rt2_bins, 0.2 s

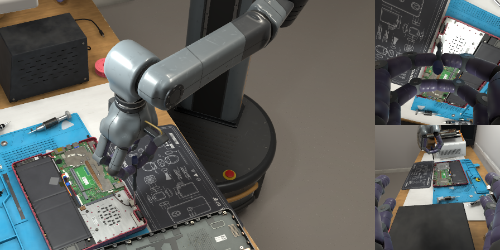R 500 -374 261, 61 73 -29, 75 -66 -9, 151, tips 22 -87 176, 22 87 176, -22 87 176, -22 -87 176. L 793 17 141, -1 -2 -100, 92 -39 0, 4, tips 22 12 156, 22 -11 155, -22 -6 154, -22 7 154. Camera 1526 309 1039, -70 -17 -70, -31 95 9

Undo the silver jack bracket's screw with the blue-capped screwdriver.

0 128 128 128 128 128 128 0 128 128 128 128 128 128 128 128 128 128 128 128 134 126 129 121 124 202 255 128 128 128 128 128 128 128 128 128 128 128 128
